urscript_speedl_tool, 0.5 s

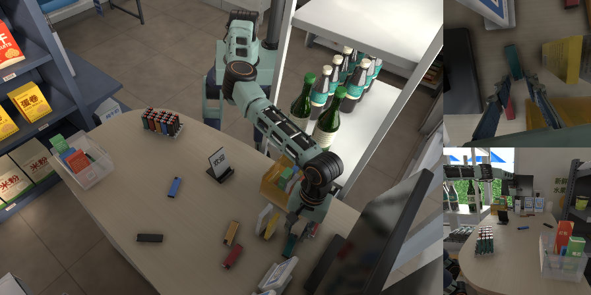R 221 825 354, -4 99 -11, -88 2 48, 32. Base. Camera 866, 0 77 63, 100 0 0

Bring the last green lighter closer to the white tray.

speedl(in_tool([-0.003, 0.001, 0.026, 0.00, 0.00, 0.00]), a=5)
rq_move(196)
set_base([0.000, 0.000, 0.000])
